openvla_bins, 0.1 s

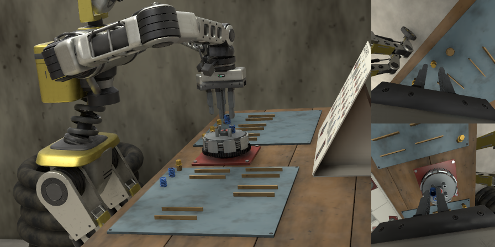R 110 -26 1653, 10 97 22, -95 3 30, 16. L 103 -46 2016, 10 97 22, 97 -15 20, 28. Base. Camera 471, -10 -97 -22

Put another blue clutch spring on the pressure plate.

129 128 129 128 128 128 25 128 128 128 128 128 128 64 128 128 128
